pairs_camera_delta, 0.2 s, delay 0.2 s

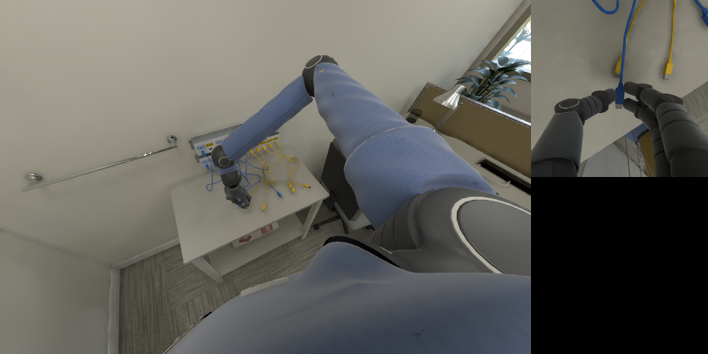R -136 138 949, 4 54 84, 97 19 -17, 9, tips 0 -16 176, 15 15 178, -15 16 177. Base. Head -27 51. Camera 921, 0 -63 -78

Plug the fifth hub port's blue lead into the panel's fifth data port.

position x=+26 y=-76 z=-18 rotation rx=-1.4 ry=+11.4 rz=+13.3 grip=-9 thumb thumb_x=+0 thumb_y=+16 thumb_z=-7 index index_x=+0 index_y=-14 index_z=-5 middle middle_x=+0 middle_y=-12 middle_z=-4 | base forward=+0 left=+0 turn_left=+0.0
